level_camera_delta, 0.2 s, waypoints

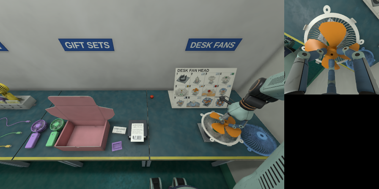R 466 528 275, 0 100 0, 100 0 9, 28, tips 0 -22 145, 20 12 146, -18 10 145. Base. Camera 708, 0 74 67, 100 0 0

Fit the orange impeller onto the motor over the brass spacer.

R500512500500503498486t500530482i463476469m536481472 B500500500
